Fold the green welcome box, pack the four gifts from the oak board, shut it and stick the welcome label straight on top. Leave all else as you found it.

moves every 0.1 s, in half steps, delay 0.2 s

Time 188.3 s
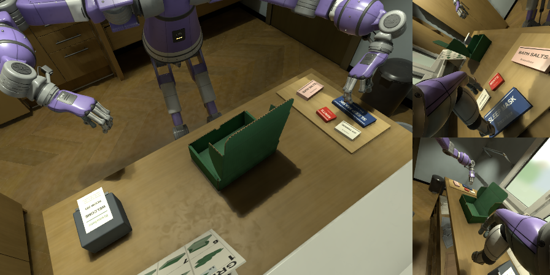C552 R408630367517598497597482484042t515518624i521575625m504575625r488576622e342573433 L617654406517593467588500547080t515501624i523406626m506406625r490459566e582609483

L503524502
L505550506
L505564506
L505562506
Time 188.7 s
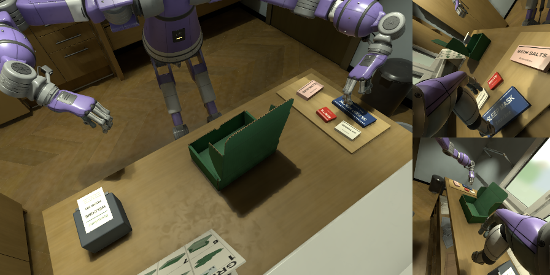C552 R408630367517598497597482484042t515518624i521575625m504575625r488576621e342573433 L617657406518593467588500547080t515501624i523406626m506406625r490459566e581610482

L503550502
L502538501e497506490
L500522500
L502512501
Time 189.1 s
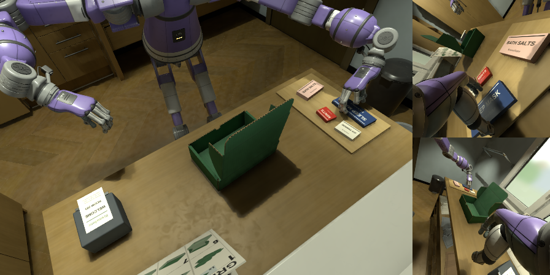C552 R408630367517598497597482484042t515518624i521575625m504575625r488576621e342573433 L618670407517593467588500547080t515501624i523406626m506406625r490459566e579614479

L500508500
hold
hold
hold
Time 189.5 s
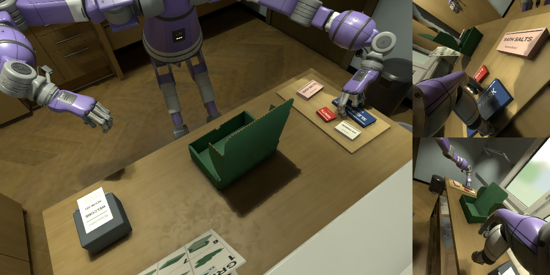C552 R408630367517598497597482484042t515518624i521575625m504575625r488576621e342573433 L618672407518593467588500547080t515501624i523406626m506406625r490459566e579614479

Lt500495500i500504500m500505500
hold
Li500504500m500505500
Lt500496500i500504500m500505500
Lt500496500i500504500m500505500
Lt500496500i500504500m500505500
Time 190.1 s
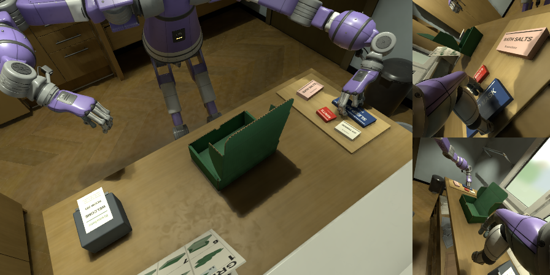C552 R408630367517598497597482484042t515518624i521575625m504575625r488576621e342573433 L618672407518593467588500548071t515496624i523410626m506411625r490459566e579614479

Lt500496500i500504500m500505500
Lt500496500i500504500m500505500
Lt500496500i500504500m500505500
Lt500496500i500504500m500505500
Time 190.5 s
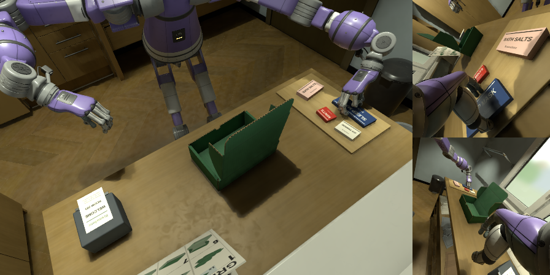C552 R408630367517598497597482484042t515518624i521575625m504575625r488576622e342573433 L618672407518593467588500548060t515492624i523415626m506418625r490459566e579614479

Lt500501500i501505500m501500500
Li501505500
Lt500499500i501500500m500501500
Lt500490499i499502499m500505499r500500499
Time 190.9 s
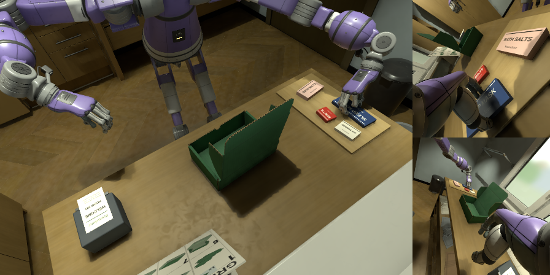C552 R408630367517598497597482484042t515518624i521575625m504575625r488576621e342573433 L618672407518593467588500547056t515491624i524420626m506420626r490459566e579614479

Lt501482498i499506499m499508498r500500497
Lt501477498i499509499m500510498
Lt501480498i499510499m500510498r500500497
L500490500t501479498i499511499m500512498r500500497
L500474500t501479497
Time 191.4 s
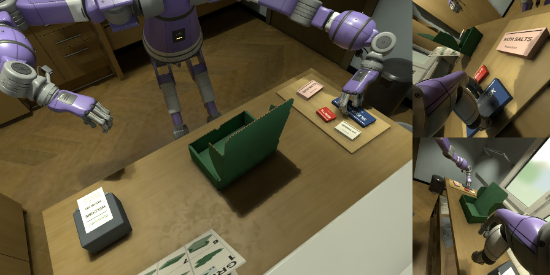C552 R408630367517598497597482484042t515518624i521575625m504575625r488576621e342573433 L618672407518593467588500548052t515488624i524420625m506421625r490459564e579614479

L500452500r500500497
L497430500
L490424500500496500500r500499497
L480430501500488500500t501478496i499513498r500499497
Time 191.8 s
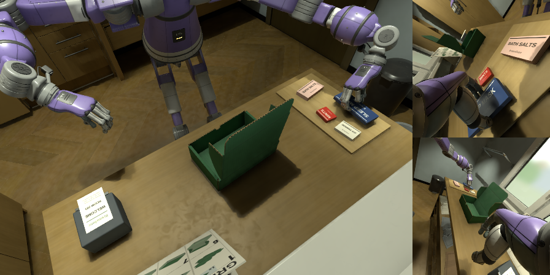C552 R408630367517598497597482484042t515518624i521575625m504575625r488576621e342573433 L618665407518593467588500548051t515488625i524421625m506423625r490459560e580613480

L463450501500480500500
L447470502500470500500
L434486503499464502500m500510497r500499499e505442584
L429494504499464502500e504416574
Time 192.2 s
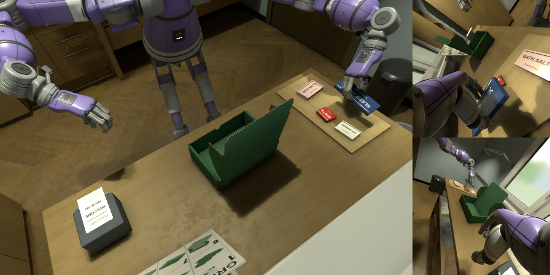C552 R408630367517598497597482484042t515518624i521575625m504575625r488576621e342573433 L612652408522593470582499557050t515487624i524421625m506423625r490458557e582607490

L426496502499462502500
L427498500499462502500
L428498501497462500500
L432498503499464502500
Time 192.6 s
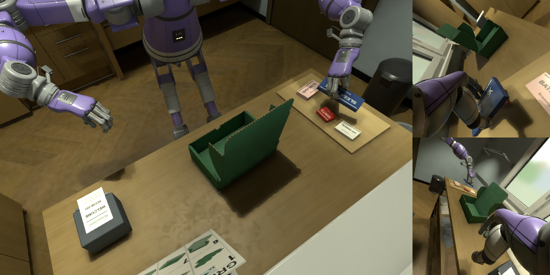C552 R408630367517598497597482484042t515518624i521575625m504575625r488576621e342573433 L598651408529593477564499577050t515487624i524421625m507423625r490457556e583592505

L430498502499466502500e498470499
L430496499499464502500e499510504
L430496499499462502500t503478497i498513498r500499499
L430496499499460502500
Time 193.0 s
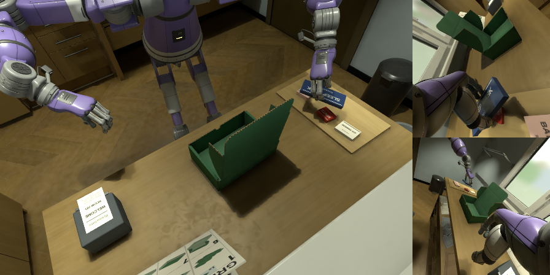C552 R408630367517598497597483484042t515518624i521575625m504575625r488576621e342573433 L582650409535593486539499592050t515487624i524421625m507424625r490457556e583579507

L436494494498460499500
L445496484498460499500
L452496471500460500500
L452496464500460500500
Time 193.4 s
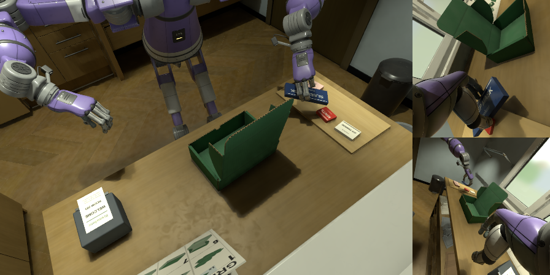C552 R408630367517598497597482484042t515518624i521575625m504575625r488576621e342573433 L568649409537593495512500599050t516487624i524421625m507424625r490456555e583597503

L446496462500462500500
L433498463500462500500
L423498470503464500500
L409498480503464500500
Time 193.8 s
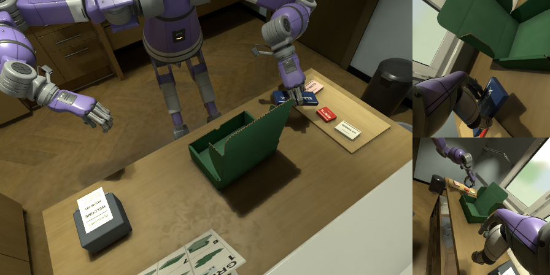C552 R408630367517598497597483484042t515518624i521575625m504575625r488576621e342573433 L559648403537593504487501599050t516487624i524421625m507424625r490456555e578618490

L409498487501472498500e468506389
L423500495500480500500e516428404
L449502503501486498500e540386423
L460504508502488501500e527388431
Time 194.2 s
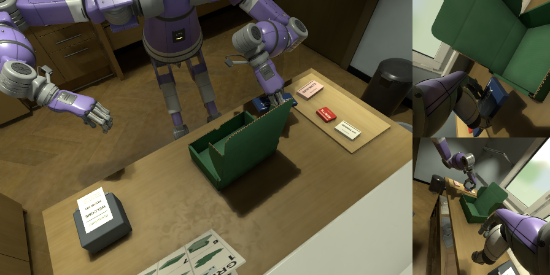C552 R408630367517598497597483484042t515518624i521575625m504575625r488576621e342573433 L541648399535593512465501594050t516487624i524421625m507424625r490456555e567630466

L461504507503490502500e508404433
L446504496503488502500e485408414
L431502481503484502500e455410393
L418502460502480501500e427428385
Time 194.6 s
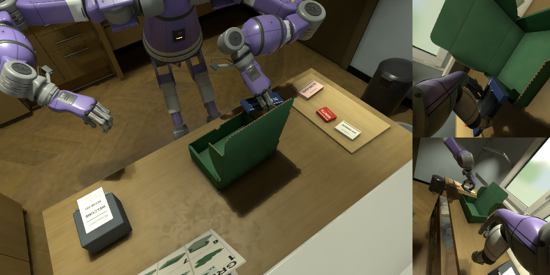C552 R408630367517598497597483484042t515518624i521575625m504575625r488576621e342573433 L531648400534593515457501590050t516487624i524421625m507424625r490456555e572609450

L417502441502480501500t501478497e408448394
L424502427502486501500e409452414
L437502419500490500500e416444431
L450508414e419450445
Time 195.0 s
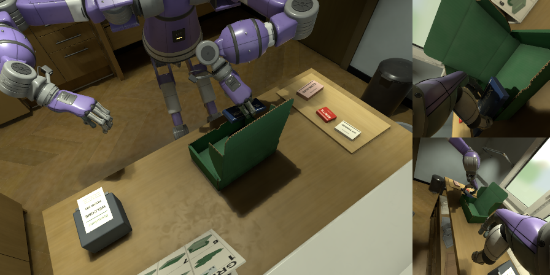C552 R408630367517598497597483484042t515518624i521575625m504575625r488576621e342573433 L514649391532593521445500584050t516487624i524421625m507424625r490456555e559594428

L463520413e436476462
L480542427e453512477
L493568444e466538486
L501580464
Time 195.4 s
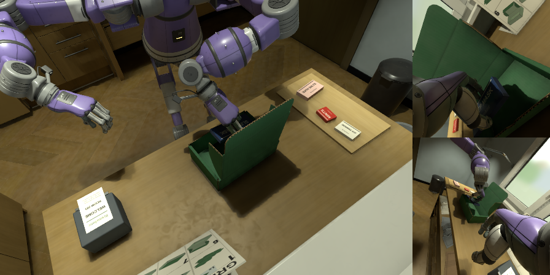C552 R408630367517598497597483484042t515518624i521575625m504575625r488576621e342573433 L505654372531592522442500582050t515487624i524421625m507424625r490456555e539586415

L505580479
L505564489
L505550496
L503532500
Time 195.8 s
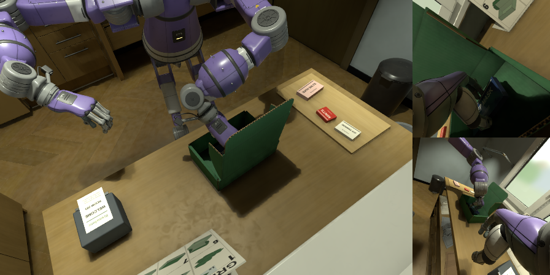C552 R408630367517598497597483484042t515518624i521575625m504575625r488576621e342573433 L505668366531592522442500582050t515487624i524421625m507424625r490456555e535593414

L500518500
L500508500499500502500
hold
Lt501477496m500508499
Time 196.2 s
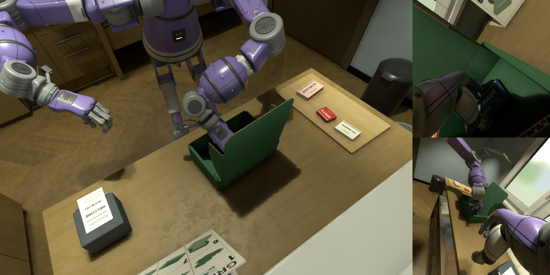C552 R408630367517598497597482484042t515518624i521575625m504575625r488576621e342573433 L505673366531593521443500582050t515488625i523422625m506424624r490456555e534598414

hold
L500500500500500500500
hold
hold
hold
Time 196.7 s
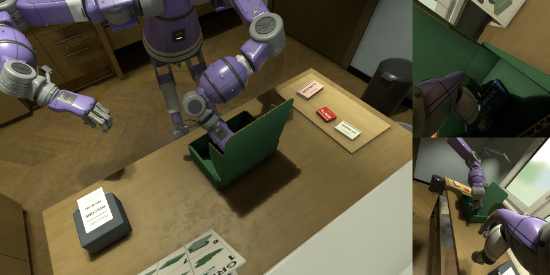C552 R408630367517598497597482484042t515518624i521575625m504575625r488576621e342573433 L505673366531593521442501582050t515488624i523421625m506424625r490456555e534598414

hold
Lt501487499i499507499m500505499
Lt500499500i500501500m500501500
Lt500501500i500499500m500499500
Lt500501500i500499500m500498500
Lt500501500i500498500m500497500
Lt500502500i500498500m500496500
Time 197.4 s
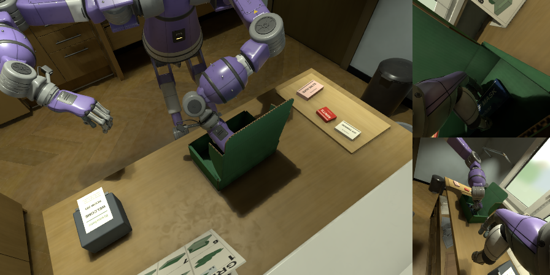C552 R408630367517598497597482484042t515518624i521575625m504575625r488576621e342573433 L505673366531593521443501582053t515490624i523420626m506424625r490456555e534598414

Lt500507500i500492500m500488501r500502503
Lt500510500i500489500m500485501r500503506
Lt500507500m500489500r500502507
Lr500502506
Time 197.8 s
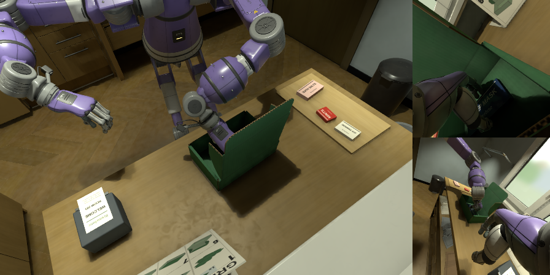C552 R408630367517598497597482484042t515518624i521575625m504575625r488576621e342573433 L505673366531593521443501582060t515492625i523416626m506418625r490457556e534598414

Lr500500505
Lr500500503
L499488502r500500502
L497462508502500501500
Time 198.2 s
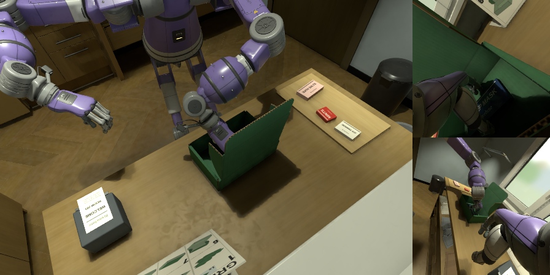C552 R408630367517598497597482484042t515518624i521575625m504575625r488576621e342573433 L505673366531593521443501582077t515499625i523408626m506407625r490460564e534598414

L496434517
L496416527e520452502
L500416542e527450507
L510434559e538456515
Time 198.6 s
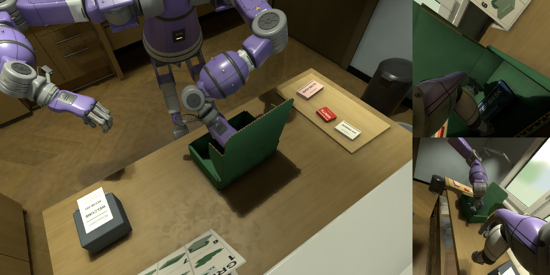C552 R408630367517598497597482484042t515518624i521575625m504575625r488576621e342573433 L505666367531593521443500582077t515499625i523407626m506407625r490460566e537595414

L523460575500500500500e550462523
L540480586498498503500e564474535
L552494586496498509500e579490551
L565496578490498518500e599494575
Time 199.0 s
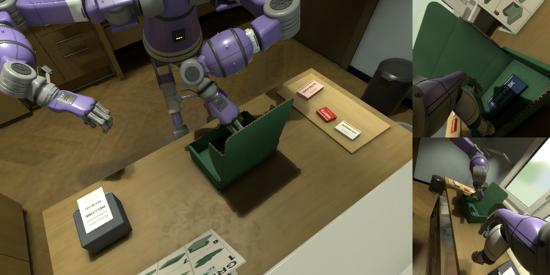C552 R408630367517598497597482484042t515518624i521575625m504575625r488576621e342573433 L507652379530593520443501582077t515499625i523407626m506407625r490460566e545585417

L574496562486498524500e612496598
L577496540482498529500e606496616
L586498524480498528500e598502635
L598498510483498525500e583500643
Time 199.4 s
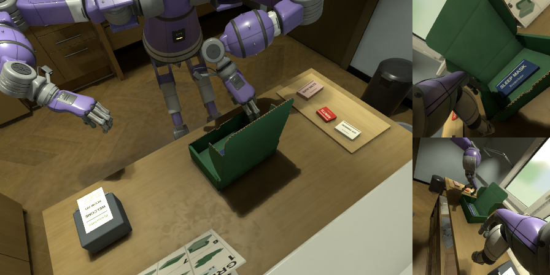C552 R408630367517598497597482484042t515518624i521575625m504575625r488576621e342574433 L521650395517598512442500582077t515499625i523407626m506407625r490460566e570583438

L596500509487498518500e559500632
L582502516
L567500520
L560502523499498502500
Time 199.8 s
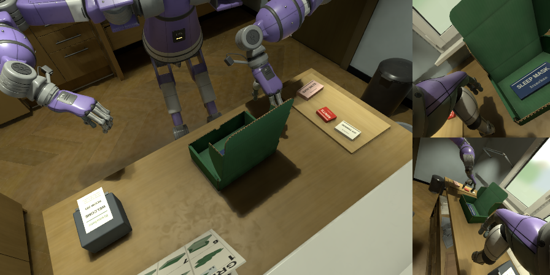C552 R408630367517598497597482484042t515518624i521575625m504575625r488576621e342573433 L537650397502600502441500581077t515499625i523407626m506407625r490460566e581583460

L559502524
L557502530
L556502535
L555502536500498500500
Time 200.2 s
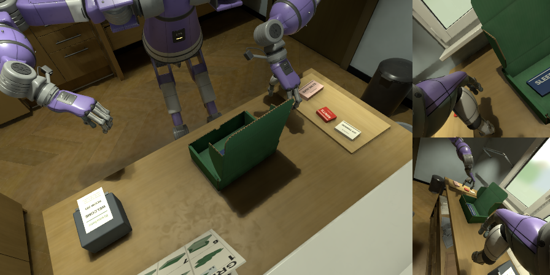C552 R408630367517598497597482484042t515518624i521575625m504575625r488576621e342573433 L550651401500600500441500580077t515499625i523407626m506407625r490460566e585584477

L552502537
L548504539500498500500
L546504542
L546504542
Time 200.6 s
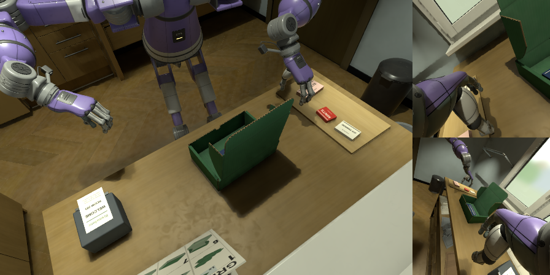C552 R408630367517598497597482484042t515518624i521575625m504575625r488576621e342573433 L563651410500600500440500580077t515499625i523407626m506407625r490460566e585585496

L549502552500498500500
L558504570
L560506579500496500500e459510603
L553510574e458512588
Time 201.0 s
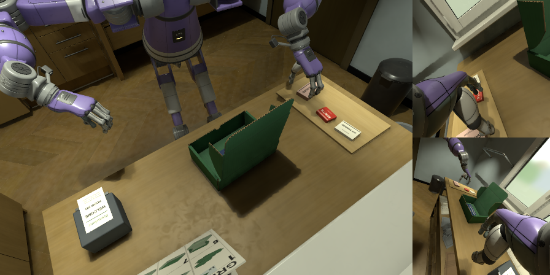C552 R408630367517598497597482484042t515518624i521575625m504575625r488576621e342573433 L572652418500600500439500579077t515499625i523407626m506407625r490460566e583586507

L543514557e465510568
L534514536
L520512517
L508508506
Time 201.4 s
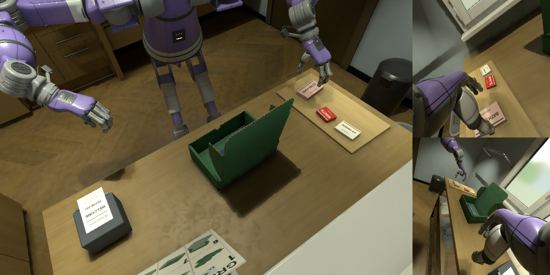C552 R408629367517598497597482484042t515518624i521575625m504575625r488576621e342573433 L583653433500600500438500578077t515499625i523407626m506407625r490460566e575588526

hold
L500500500
hold
L503510500
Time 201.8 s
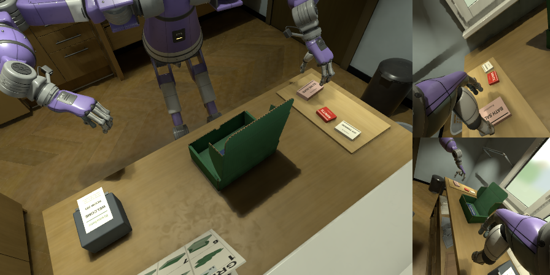C552 R408630367517598497597482484042t515518624i521575625m504575625r488576621e342573433 L586655435500600500438500578077t515499625i523407626m506407625r490460566e574588528

L504534501
L508554503
L509562504
L508558503
L504546501
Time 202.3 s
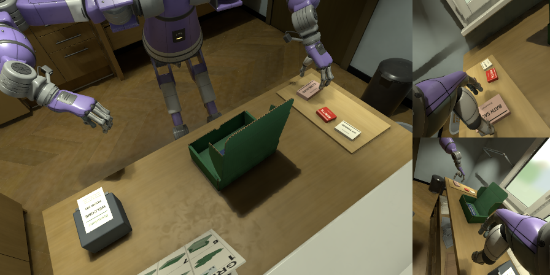C552 R408630367517598497597482484042t515518624i521575625m504575625r488576621e342573433 L587661435500600500438500578077t515499625i523407626m506407625r490460566e575588526

L502532501
L502520501
L500510500
hold
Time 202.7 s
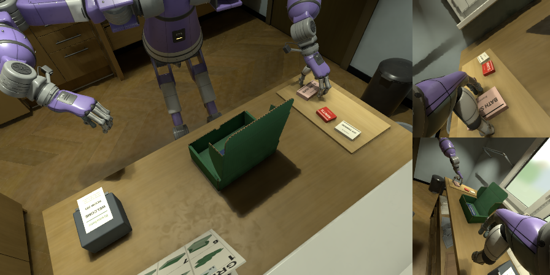C552 R408630367517598497597482484042t515518624i521575625m504575625r488576621e342573433 L588672436500600500438500578077t515499625i523407626m506407625r490460566e577588521

hold
hold
Lt500496500i500504500m500505500
hold
Lt500496500i500504500m500505500
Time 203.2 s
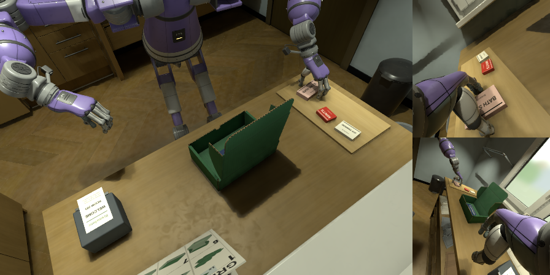C552 R408630367517598497597482484042t515518624i521575625m504575625r488576621e342573433 L588673436500600500438500578076t515499625i523408626m506408625r490460566e578588521

Lt500496500i500504500m500505500
Lt500496500i500504500m500505500
Lt500496500i500504500m500505500
Lt500496500i500504500m500505500
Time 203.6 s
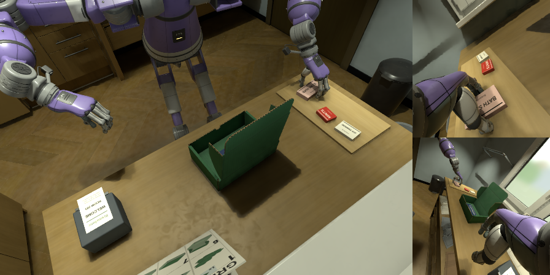C552 R408630367517598497597482484042t515518624i521575625m504575625r488576621e342573433 L588673436500600500438500578066t515494625i523413626m506414625r490460566e578588521

Lt500496500i500504500m500505500
Lt500496500i500504500m500505500
Lt500496500i500505500m501500500
Lt500496500i500505500
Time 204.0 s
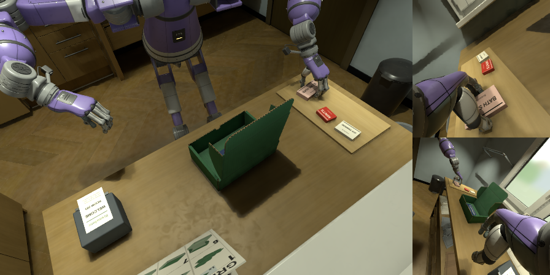C552 R408630367517598497597482484042t515518624i521575625m504575625r488576621e342573433 L588673436500600500438500578055t515489625i523419626m506421625r490460566e578588521

Lt500501500i500505500m500499500
Lt500497500i500502500m500502500
Lt501489499i500505499m500506499r500500498
Lt501480497i499508499m500509498r500500497
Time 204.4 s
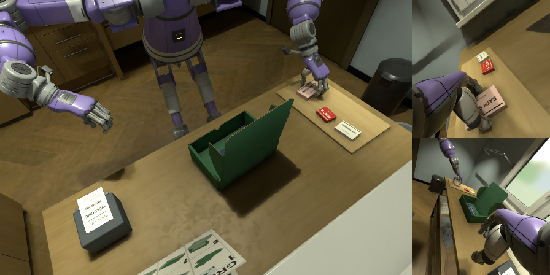C552 R408630367517598497597482484042t515518624i521575625m504575625r488576621e342573433 L588673436500600500438500578054t515489625i523422626m506420625r490460566e578588521

Lt501479497i499509499m500509498
Lt501478497i499511499m499511498r500500497
L500492500r500500497
L500478500i499512498
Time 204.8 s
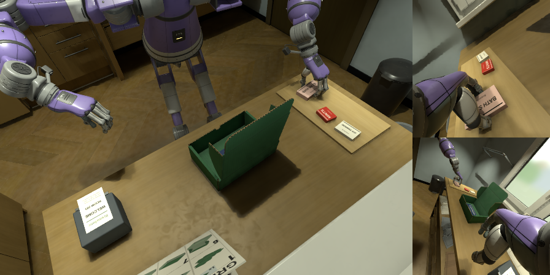C552 R408630367517598497597482484042t515518624i521575625m504575625r488576621e342573433 L588673436500600500438500578050t515487624i523422626m507422625r490460563e578588521

L500458500r500500497
L498434499
L491424496500502500500i500511498r500499497
L476426488
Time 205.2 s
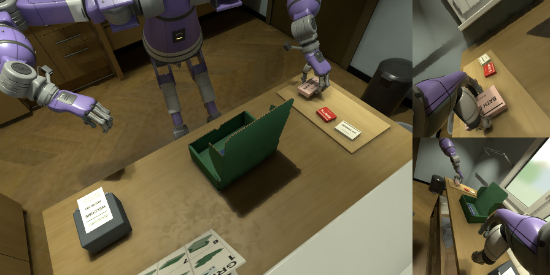C552 R408630367517598497597482484042t515518624i521575625m504575625r488576621e342573433 L588667436500600500438500578050t515487625i523423625m506422625r490460559e576588523

L462442471
L454464448500502500500r500499499
L449480430
L443488418500502500500
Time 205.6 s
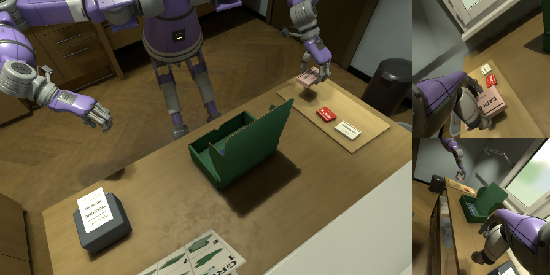C552 R408630367517598497597482484042t515518624i521575625m504575625r488576622e342573433 L582653432500600500439500579050t515487625i524423625m506422625r490459557e575586526

L442492423r500499499
L448494439500502500500
L453494452
L455494459500502500500
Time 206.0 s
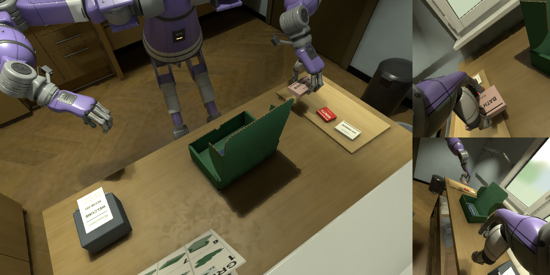C552 R408630367517598497597483484042t515518624i521575625m504575625r488576621e342573433 L571650416500600500440500580050t515487625i524423625m506422625r490458556e583586507

L454496461
L450496460e506494429
L448496463e502494428
L446494465500502500500e497494427
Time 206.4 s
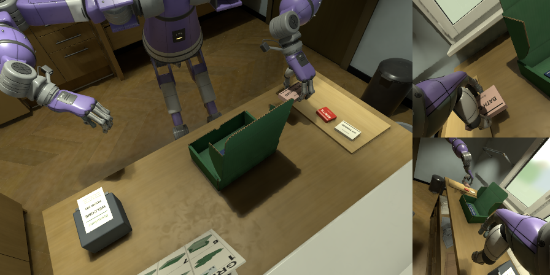C552 R408630367517598497597483484042t515518624i521575625m504575625r488576621e342573433 L561649407500600500440500580050t515487625i524423625m506422625r490457556e586586492

L444496468e497496432
L444496473e492496431
L441496476500502500500
L443496477
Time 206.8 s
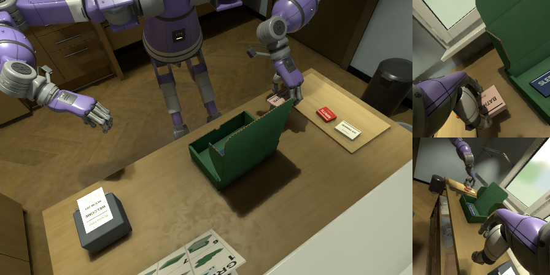C552 R408630367517598497597483484042t515518624i521575625m504575625r488576622e342573433 L550649400500600500441500581050t515487625i524423625m506422625r490457556e585585477

L431498476
L414500476
L399502480500502500500e456506396
L398502489e448506400
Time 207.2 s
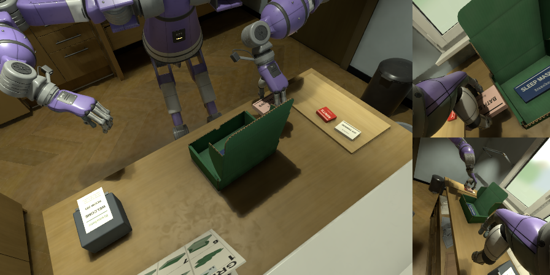C552 R408630367517598497597483484042t515518624i521575625m504575625r488576621e342573433 L536648395500600500442500581050t515487625i524423625m506422625r490457556e582585463

L407502483t503478496i498511498m500510497e443506407
L416504460e440506411
L428506435e434506420
L434504420e433506428
